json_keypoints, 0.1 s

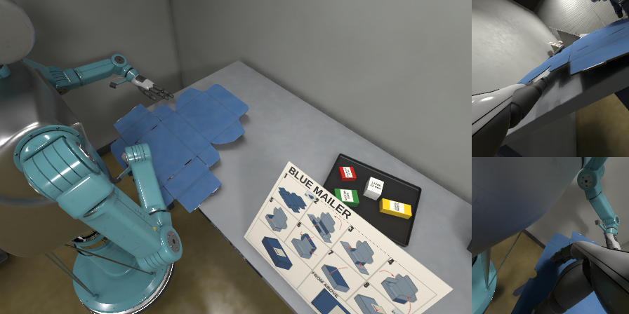R 232 -7 780, 0 0 -100, 10 99 0, 96, tips 15 -12 123, 22 106 124, 4 107 125. L 506 299 765, 15 -34 -93, -38 85 -37, 30, tips 55 -104 74, 27 -143 97, 4 -153 102. Base. Camera 98 -679 1622, 42 45 -79, 74 -68 1
{"right": {"points": [232.2, -7.3, 900.1, 226.4, -64.7, 779.9, 238.1, 50.7, 780.2], "thumb": [15.2, -12.1, 123.1], "index": [21.5, 105.6, 123.9], "middle": [4.2, 106.5, 125.0]}, "left": {"points": [487.2, 339.5, 876.2, 496.2, 319.5, 755.7, 515.0, 277.5, 774.2], "thumb": [55.4, -103.6, 74.0], "index": [26.7, -143.1, 96.9], "middle": [4.4, -153.4, 101.7]}, "base": [0.0, 0.0, 0.000]}

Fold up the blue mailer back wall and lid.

{"right": {"points": [232.2, -8.0, 898.0, 226.3, -65.6, 778.0, 238.0, 49.7, 778.0], "thumb": [15.2, -12.1, 123.2], "index": [21.9, 106.2, 123.6], "middle": [4.2, 106.6, 125.1]}, "left": {"points": [492.4, 316.4, 859.6, 501.2, 296.4, 739.1, 519.7, 254.2, 757.6], "thumb": [55.5, -103.6, 74.1], "index": [26.8, -143.0, 97.1], "middle": [4.6, -153.7, 101.4]}, "base": [0.0, -0.1, 0.000]}
